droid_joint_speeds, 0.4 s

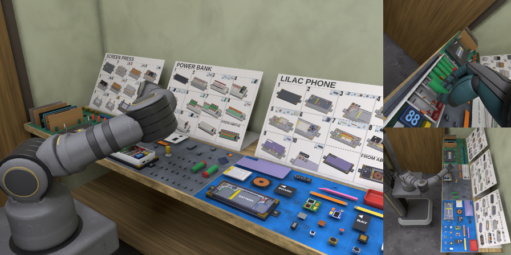R joints 49 70 87 103 -46 54 -46, 459 164 60, 1 0 -100, 5 100 0, 14, tips 12 25 104, 17 51 106, 4 52 105. Torso joints 488. Base. Camera -184 -594 494, 74 57 -37, 60 -80 -2

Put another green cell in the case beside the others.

[-0.05, 0.00, -0.08, 0.04, -0.04, -0.11, 0.06, 1.00, 0.000, 0.000, 0.000, 0.000, 0.000, 0.000, 0.000, 0.000, 0.000, 0.000, 0.000, 0.000, 0.000]
